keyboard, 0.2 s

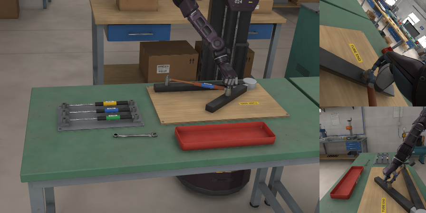R 359 775 1624, 0 100 1, 62 1 -78, 3, tips 16 28 89, 15 50 91, 6 38 53, -9 36 47, -19 35 43. Base. Camera 843, 3 48 88, 100 -6 0

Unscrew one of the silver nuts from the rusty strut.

> w1 e18 z6 thumb 0 -5 0 index -1 4 0
